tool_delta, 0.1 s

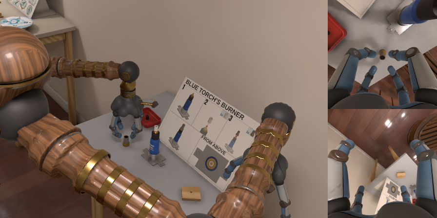R 333 840 793, 0 100 0, -62 0 79, 195, tips 0 -110 179, 109 0 179, 0 109 179, -109 0 179. L -71 1028 1301, 0 100 0, 68 0 -73, 56, tips 0 38 179, 37 0 179, 0 -38 179, -38 0 179. Base. Camera 1107, 5 57 82, 100 -8 0

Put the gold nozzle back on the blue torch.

R500500500 L500500503500500500501t500500500i500500500m500500500r500500500 B500500500
